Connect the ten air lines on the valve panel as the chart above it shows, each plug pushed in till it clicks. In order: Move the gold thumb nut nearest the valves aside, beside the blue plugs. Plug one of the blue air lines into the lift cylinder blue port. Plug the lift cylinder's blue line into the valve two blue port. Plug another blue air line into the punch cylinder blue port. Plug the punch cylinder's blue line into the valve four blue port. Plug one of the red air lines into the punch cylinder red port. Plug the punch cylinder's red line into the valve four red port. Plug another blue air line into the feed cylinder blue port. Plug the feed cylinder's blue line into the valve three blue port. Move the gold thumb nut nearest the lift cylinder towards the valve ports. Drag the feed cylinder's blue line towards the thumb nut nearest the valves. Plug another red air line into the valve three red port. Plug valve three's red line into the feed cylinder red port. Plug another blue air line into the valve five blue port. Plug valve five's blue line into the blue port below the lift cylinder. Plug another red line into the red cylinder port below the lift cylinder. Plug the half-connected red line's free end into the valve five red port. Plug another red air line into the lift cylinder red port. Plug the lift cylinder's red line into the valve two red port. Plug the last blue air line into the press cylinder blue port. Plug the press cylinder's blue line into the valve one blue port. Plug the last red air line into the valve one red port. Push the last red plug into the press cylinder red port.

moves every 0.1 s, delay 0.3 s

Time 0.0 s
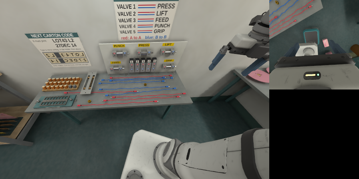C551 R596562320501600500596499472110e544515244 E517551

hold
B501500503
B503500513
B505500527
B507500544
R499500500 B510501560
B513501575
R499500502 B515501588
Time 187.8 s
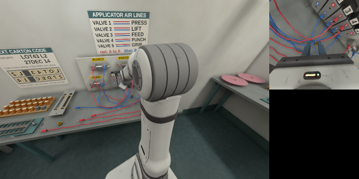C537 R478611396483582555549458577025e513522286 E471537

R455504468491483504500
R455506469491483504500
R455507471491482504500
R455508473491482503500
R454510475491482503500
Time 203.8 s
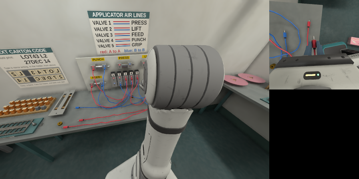C537 R545624367545587520541500409015e517521278 E471537

R491477526501481500500
R490477526501480501500
R490476527500480501500
R489475529500481500500
R488474531500481500500
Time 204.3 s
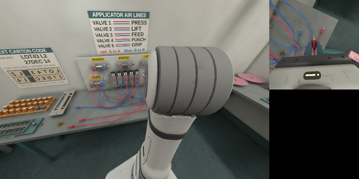C537 R542610381534587536573500431015e518521276 E471537

R488471533500481501500
R489469535500480501500
R490469538500480500500
R490469539501481500500
R489468539501481500500
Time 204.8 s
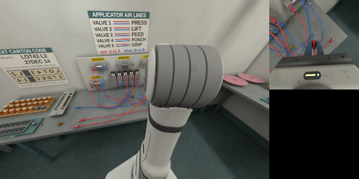C537 R536595397519587545592500461015e518521283 E471537

R489468540500480500500
R490470542500480501500
R490475544500481501500
R490484542501484500500
R490495539501487500500
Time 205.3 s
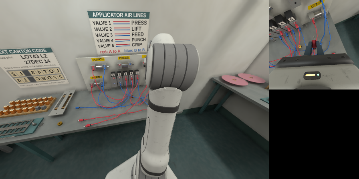C537 R531580416504588548600499492015e520523296 E471537

R492509534501491500500
R494520529
R494527524500499500500
R495528520
R498519513
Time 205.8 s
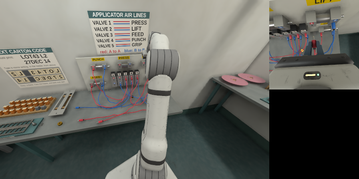C537 R525576438490588547598500520015e522533320 E471537

hold
hold
hold
hold
hold
